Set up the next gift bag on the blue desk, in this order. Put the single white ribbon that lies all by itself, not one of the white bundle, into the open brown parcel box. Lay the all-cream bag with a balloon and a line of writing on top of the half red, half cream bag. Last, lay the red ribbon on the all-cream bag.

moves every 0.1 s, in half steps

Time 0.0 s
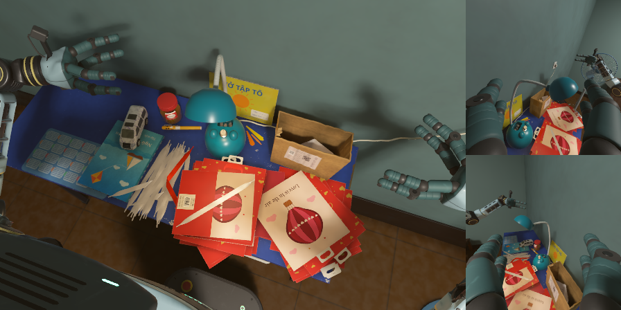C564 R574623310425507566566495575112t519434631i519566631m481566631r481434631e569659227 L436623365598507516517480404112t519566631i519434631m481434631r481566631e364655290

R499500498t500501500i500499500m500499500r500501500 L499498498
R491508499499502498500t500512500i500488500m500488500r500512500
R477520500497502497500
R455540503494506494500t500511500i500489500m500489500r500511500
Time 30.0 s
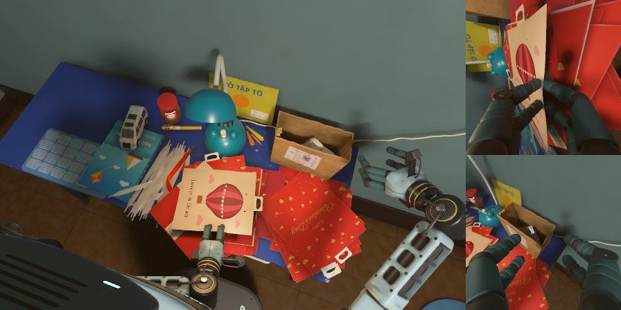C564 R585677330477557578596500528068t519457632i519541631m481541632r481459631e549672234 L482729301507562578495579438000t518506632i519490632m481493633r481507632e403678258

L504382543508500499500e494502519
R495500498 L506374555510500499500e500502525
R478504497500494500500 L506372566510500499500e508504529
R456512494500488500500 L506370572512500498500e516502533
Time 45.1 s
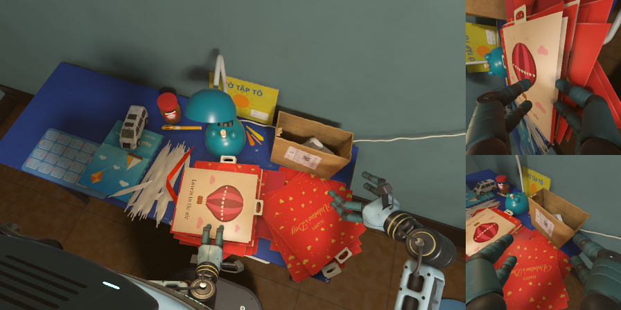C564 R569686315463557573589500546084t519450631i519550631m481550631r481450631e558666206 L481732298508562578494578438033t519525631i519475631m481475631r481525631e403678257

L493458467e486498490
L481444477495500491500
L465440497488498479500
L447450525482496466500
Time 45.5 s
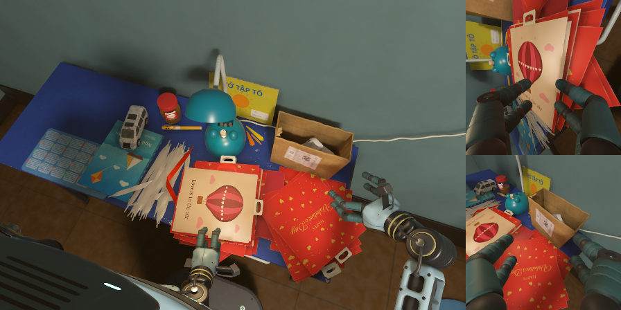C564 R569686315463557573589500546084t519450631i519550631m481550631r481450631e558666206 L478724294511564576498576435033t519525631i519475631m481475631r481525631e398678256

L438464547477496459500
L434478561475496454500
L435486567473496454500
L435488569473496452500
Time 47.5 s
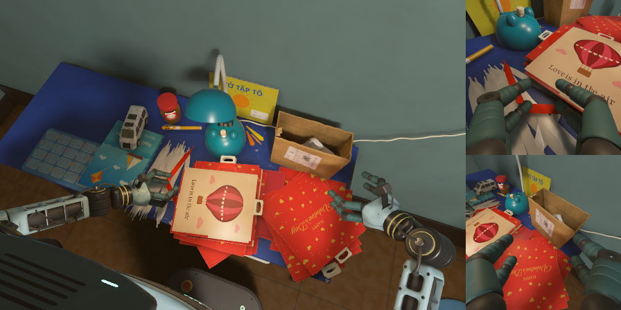C564 R569686315463557573589500546084t519450631i519550631m481550631r481450631e558666206 L444733337574555540548500412033t519525631i519475631m481475631r481525631e357652280

hold
L499500498
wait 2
L500512500501502502500
L500524500
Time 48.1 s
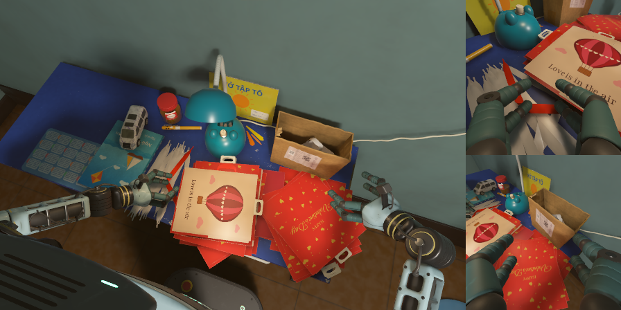C564 R569686315463557573589500546084t519450631i519550631m481550631r481450631e558666206 L444733337574555540548500412033t519525631i519475631m481475631r481525631e358653280

L500532500
L499530498501502502500
L499520498
hold
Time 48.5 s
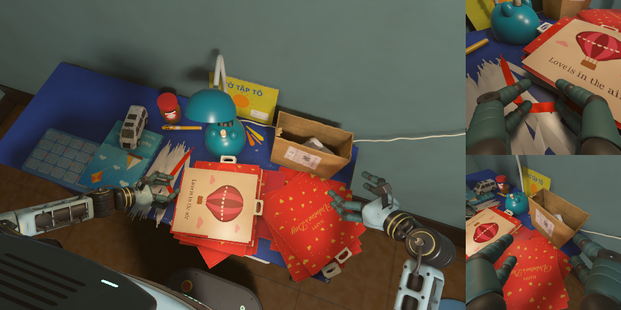C564 R569686315463557573589500546084t519450631i519550631m481550631r481450631e558666206 L444738337574555539547500411033t519525631i519475631m481475631r481525631e360655280

L499504498
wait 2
L499504498r500500501
Lt500495500i500505500m500505500r500496500
hold
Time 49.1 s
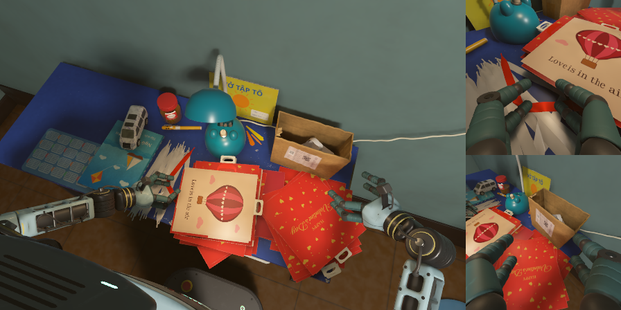C564 R569686315463557573589500546084t519450631i519550631m481550631r481450631e558666206 L444738337574555539546501411031t519524631i519476631m481475631r481524631e361655280

Lt500495500r500496500
L498504501t500495500i500505500m500505500r500495500
Lt500495500m500505500
Lt500495500i500504500m500505500r500495500
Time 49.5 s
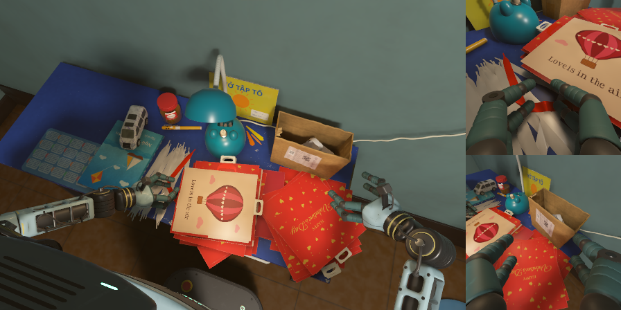C564 R569686315463557573589500546084t519450631i519550631m481550631r481450631e558666206 L444738337574555539546500411018t519517631i519482631m481480631r481523631e361655281

Lt500495500i500504500m500505500r500499500
Lt500495500i500504500m500506500r500500499
Lt500495500i500504500m500506500
Lt500495500i500504500m500506500
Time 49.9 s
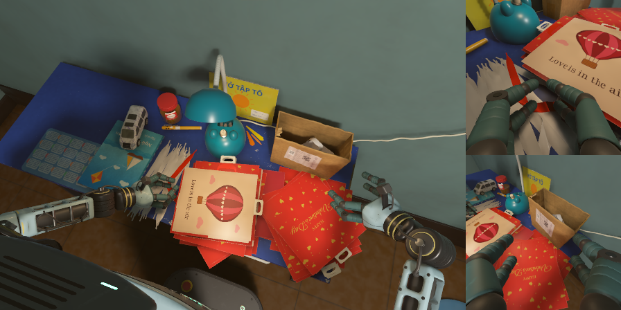C564 R569686315463557573589500546084t519450631i519550631m481550631r481450631e558666206 L444738338574555539546501411008t519511631i519486631m481483632r481524631e361655281

Lt500495500i500504500m500506499r500500501
Lt500495500i500504500m500507499r500501500
Lt500495500i500504500
Lt500495500i500504500m500507499r500501500
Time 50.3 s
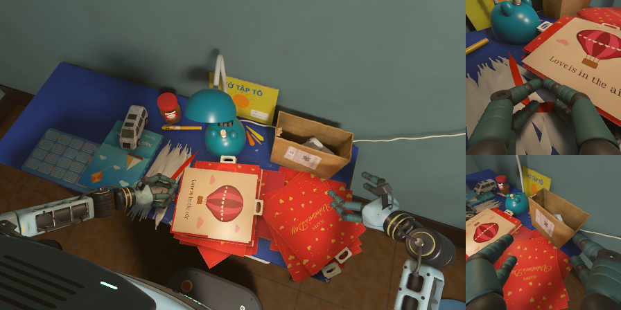C564 R569686315463557573589500546084t519450631i519550631m481550631r481450631e558666206 L444738338573555539546501411000t519505631i519490631m481487632r481523631e361655281

Lt500495500i500505500
Li500506500m500506500
Li500507499m500506499
Li500508498m500507499
Li500509498m500508499
hold
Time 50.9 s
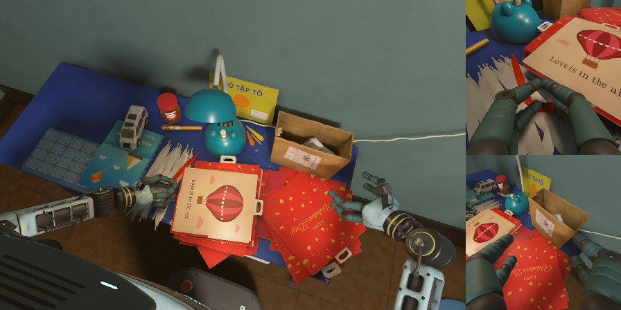C564 R569686315463557573589500546084t519450631i519550631m481550631r481450631e558666206 L444738338573555539546501411000t519504633i519492633m481490632r481524631e361655280

L501502496m500508499
L501496496m500508499
L501484496i500507497m500506498
L499460498t500488494i500519491m500514493r500487497
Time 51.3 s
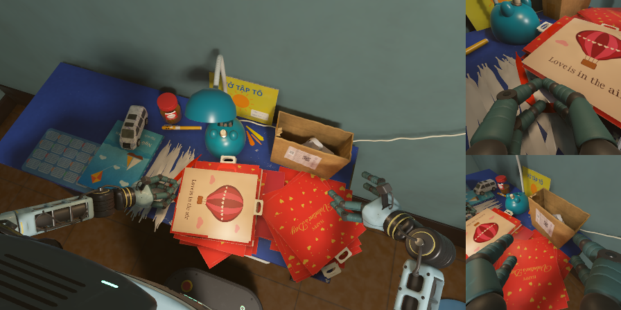C564 R569686315463557573589500546084t519450631i519550631m481550631r481450631e558666206 L444737338573556539546501411000t519504633i519492633m481497631r481524631e360655281

L499432498t500477485i500535477m500527481r500470487
L499404498t500468476i500546460m500536467r500458474
L501390497t500466473i500548454m500533467r500461472
L501412497m500531468
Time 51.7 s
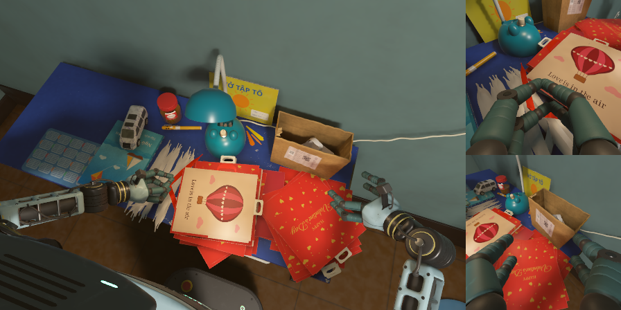C564 R569686315463557573589500546084t519450631i519550631m481550631r481450631e558666206 L444724338573556539547501412000t519502631i519493633m481506626r481515629e354647283

L501444497t500478482i500539467m500524479r500470482
Lt500483486i500534474m500518485r500476487
Lt500485488i500530478m500515488r500480490
Lt500490493i500519487m500507494r500490495
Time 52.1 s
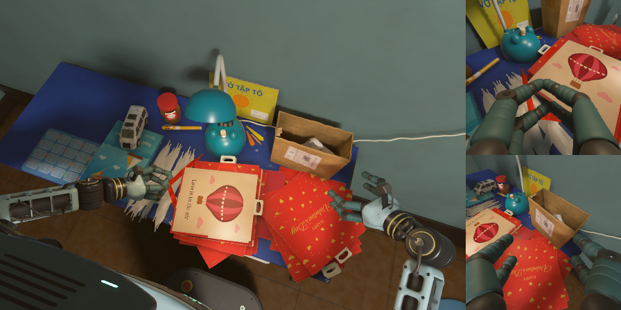C564 R569686315463557573589500546084t519450631i519550631m481550631r481450631e558666206 L444719337573556539546501411000t519504630i519495631m481505626r481515629e352642284

Lt500496497i500509494m500498499r500500499
L499502498t500500499i500503497m500493502r500506501
L501512496501504497500t500505500i500497499m500488503r500507501
L499526492502506495500t500514501i500487501m500479504r500508502
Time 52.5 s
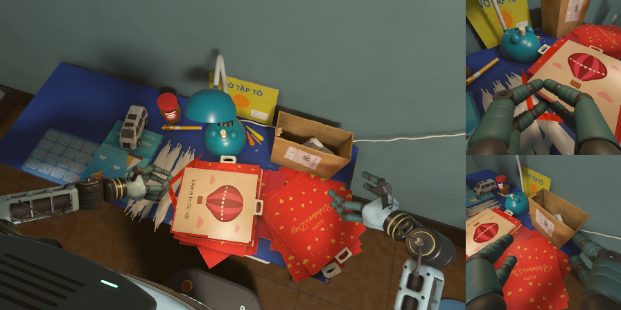C564 R569686315463557573589500546084t519450631i519550631m481550631r481450631e558666206 L444720337574555538546500411000t519508630i519492630m481496628r481520629e352642284

L498538488505510490500t500520501i500481501m500476503r500506502
L497548486505512490500t500516501m500482502e520546472
L499552484504514488500t500508500m500490501r500501501e524550472
L498554482504514488500t500501500i500497500m500497500e527548476
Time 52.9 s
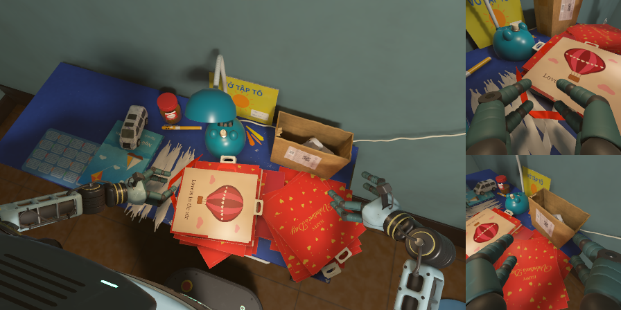C564 R569686315463557573589500546084t519450631i519550631m481550631r481450631e558666206 L444727335579550535540500408034t519526631i519475631m481476631r481525631e355648280

L499550484505512490500r500499500e528544482
L497542486503510490500t500498500i500501500e525536487
L499528492502508495500r500499500
Li500501500
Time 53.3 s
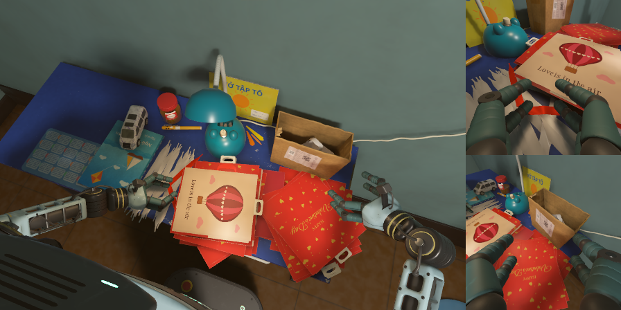C564 R569686315463557573589500546084t519450631i519550631m481550631r481450631e558666206 L444733334583545531535500406032t519524631i519476631m481476631r481524631e359654278

Li500501500m500501500r500499500
hold
Lt500499501i500502500r500499500
L499500498
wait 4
L501500497
hold
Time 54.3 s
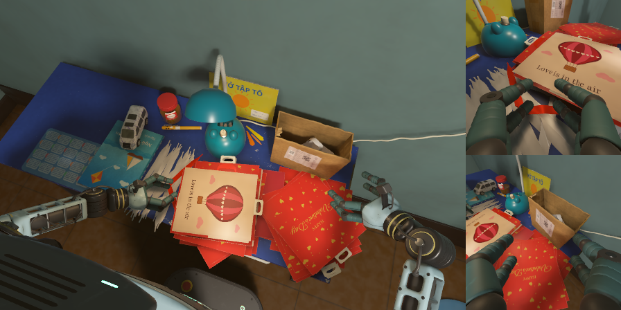C564 R569686315463557573589500546084t519450631i519550631m481550631r481450631e558666206 L444733333584545531534500406029t519523632i519478631m481477631r481523631e359655278

hold
hold
L499510498499498498500
L500522500499496498500
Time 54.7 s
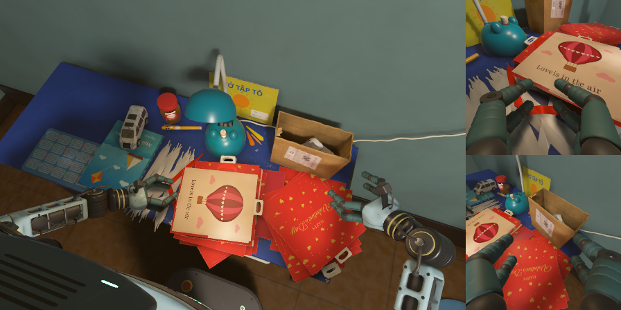C564 R569686315463557573589500546084t519450631i519550631m481550631r481450631e558666206 L444734333584545531535500406029t519523632i519478631m481477631r481523631e359655278

L502530499
L502528499
L502520499
hold
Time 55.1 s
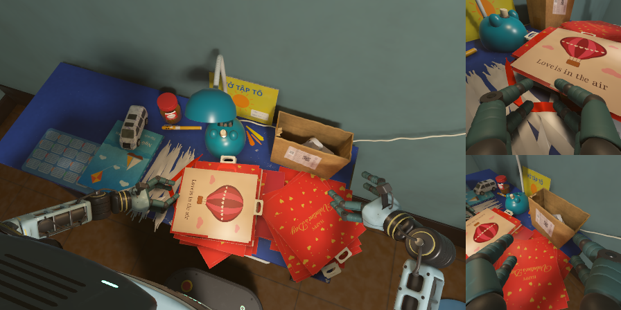C564 R569686315463557573589500546084t519450631i519550631m481550631r481450631e558666206 L445738334584545532536499407029t519523632i519478631m481477631r481523631e362658277

hold
hold
Lm500500501
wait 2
Lt500494500i500506500m500505501r500495500
Lm500505500
